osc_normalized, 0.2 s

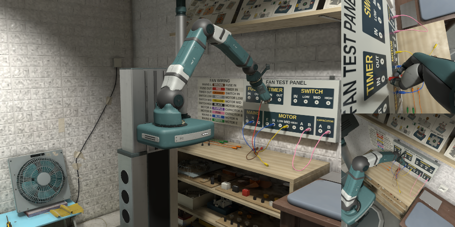R 101 656 302, -38 82 -42, 58 -14 -80, 1, tips 17 34 124, 16 56 125, 7 45 64. Base. Camera 1015 -828 457, -75 65 -14, 66 75 -1

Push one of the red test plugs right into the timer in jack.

[0.000, 0.000, 0.000, 0.000, 0.000, 0.000, 1.00, 0.000, 0.000, 0.000, 0.000, 0.000, 0.000, 0.000, 0.000, 0.000, 0.000, 0.000, 0.000]
